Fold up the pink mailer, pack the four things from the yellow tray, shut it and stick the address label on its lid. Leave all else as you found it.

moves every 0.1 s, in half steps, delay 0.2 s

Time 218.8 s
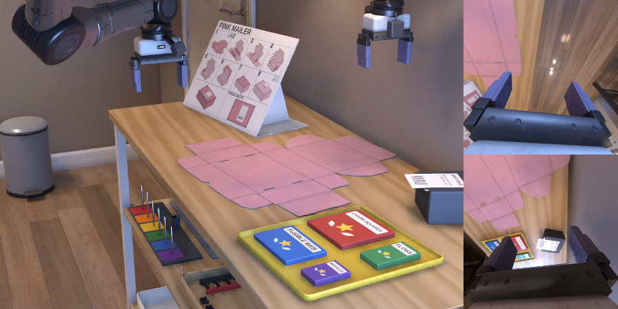C520 R587591651500600500593500536094e631523586 L459600641500600500407500465094e418554570

hold
R500506500 L500506500
R500520500e500518500 L500520500e500518500
R500536500e500536500 L500536500e500536500
R500546500e500546500 L499546498e500546500
R500544500e500544500 L500546500e500544500
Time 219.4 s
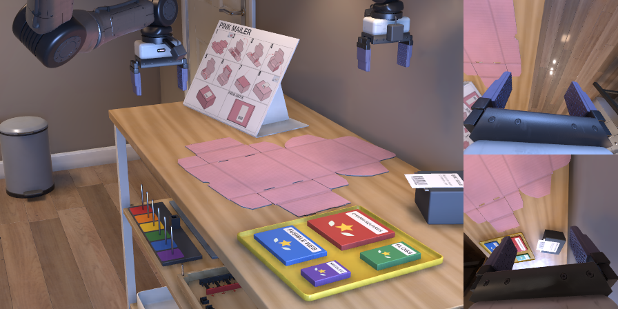C520 R587597651500600500593500536094e631528586 L459606641500600500406500465094e418558570

R500540500e500540500 L500540500e500542500
R500526500e503530501 L500526500e498534501
hold
hold
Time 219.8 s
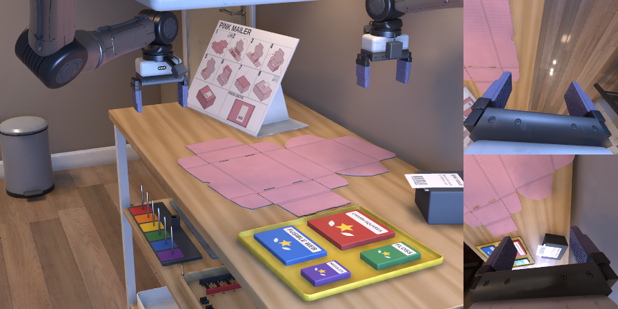C520 R587604651500600500593500536094e631536586 L459613640500600500406500465094e418567570

hold
hold
hold
R460494482500500500460
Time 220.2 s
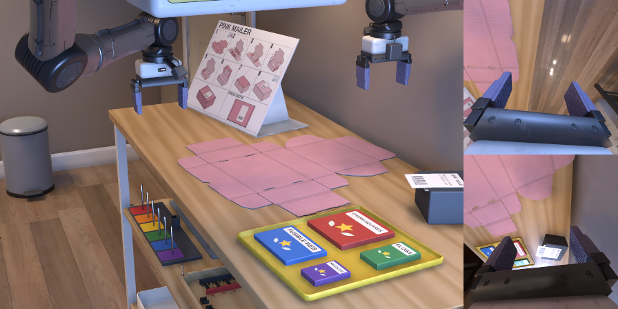C520 R587604651500600500593500536094e631536586 L459613641500600500406500465094e418567570

R418488465500500500460
R397488456500500500460
R400488457500500500460
R401486458500500500460
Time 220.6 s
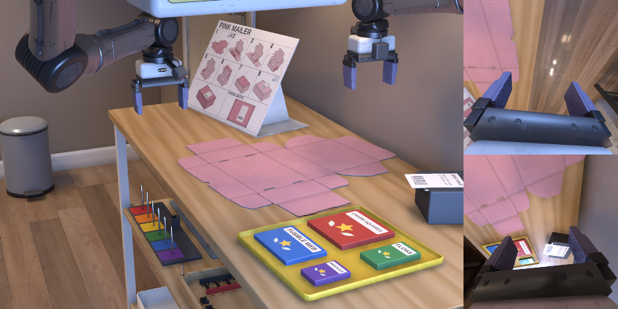C520 R573602645500600500593500536082e628541587 L459613641500600500406500465094e418567570

R399486459500500500460
R400486457498500501460
R401486458498500501460
R401486458500500500460
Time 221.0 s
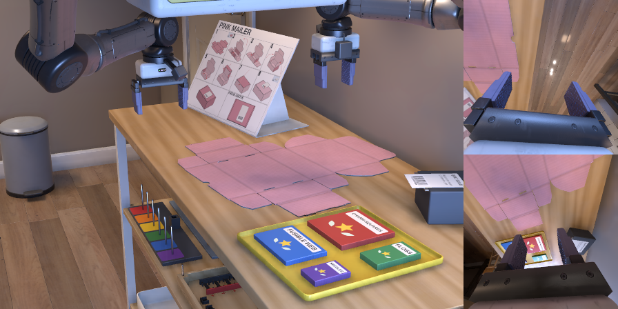C520 R549598635500600500594500535042e618553590 L459613641500600500406500465094e418567570

R400486457500500500462
R400486457e432536534 L500500500
R401486458e436512555
R401486460e436502564
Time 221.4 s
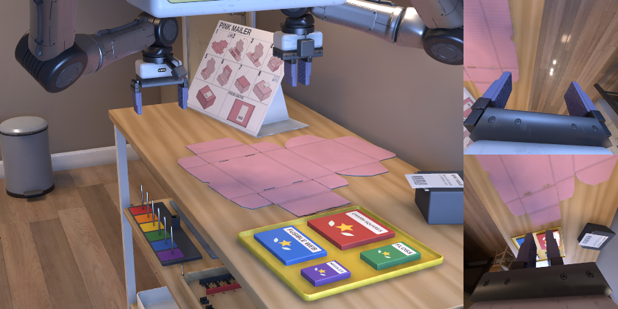C520 R530596627500600500594500535010e603564595 L459613640500600500406500465094e418567570

R409488461e434500560
R443492475e457498540
hold
R502502499
